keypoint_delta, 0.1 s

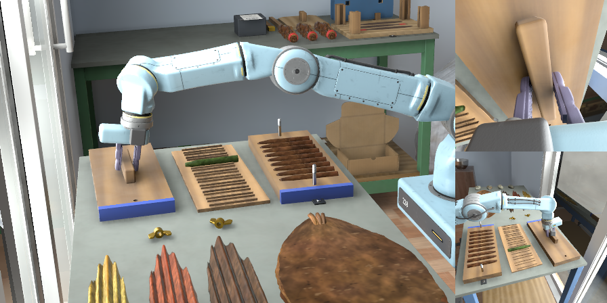R -236 584 1558, -17 98 -4, -96 -18 -22, 26. Camera 627, -2 34 94, 100 5 0

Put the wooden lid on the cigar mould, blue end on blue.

R501497501481498495512502502
